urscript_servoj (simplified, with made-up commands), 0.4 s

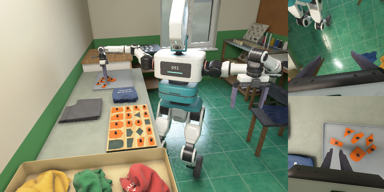R joints 84 141 -85 75 -86 93 -3, -71 -731 882, 1 1 -100, -89 -45 -1, 27. L joints 162 84 -131 113 -72 115 -129, 320 430 1015, 0 0 -100, -35 94 0, 128. Torso joints 276. Base. Camera 1298 320 1529, -80 -39 -46, -41 91 -4
right: servoj([1.4715, 2.4631, -1.4793, 1.3086, -1.4944, 1.6215, -0.0457])
right: rq_move(200)
left: servoj([2.8215, 1.4658, -2.2943, 1.9641, -1.2542, 2.0077, -2.2565])
left: rq_move(0)
set_torso([0.276])
set_base([0.000, 0.000, 0.0000])

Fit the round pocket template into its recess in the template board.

right: servoj([1.5362, 2.4276, -1.5667, 0.9137, -1.5391, 1.5728, -0.4111])
left: servoj([2.8203, 1.4659, -2.2953, 1.9642, -1.2552, 2.0065, -2.2569])
set_base([0.000, 0.000, -0.0001])
